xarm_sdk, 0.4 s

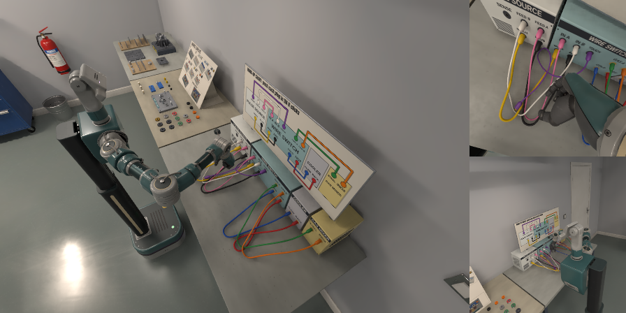R 508 -298 1042, -42 29 -86, 88 -9 -46, 21, tips 15 21 124, 15 72 126, 7 44 74, -10 40 66, -22 39 59. Base. Camera 209 -992 1979, 32 57 -76, 88 -48 1
arm.set_servo_cartesian([508.1, -297.9, 1042.0, -152.0, -12.7, 77.8])
arm.set_gripper_position(189)
arm.move_thumb(15.1, 21.4, 124.2)
arm.move_index(15.4, 71.9, 125.8)
arm.move_middle(6.7, 43.6, 73.8)
arm.move_ring(-9.8, 40.2, 66.0)
arm.move_little(-21.6, 39.4, 59.2)
base.move(0.0, 0.0, 0.0)

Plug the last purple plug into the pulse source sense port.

arm.set_servo_cartesian([482.3, -267.3, 1037.0, -153.1, -12.6, 101.2])
arm.set_gripper_position(188)
arm.move_thumb(14.5, 21.2, 124.3)
arm.move_middle(6.6, 43.9, 73.5)
arm.move_ring(-9.9, 40.6, 65.9)
arm.move_little(-21.4, 39.5, 59.2)
base.move(0.1, 0.0, 0.0)
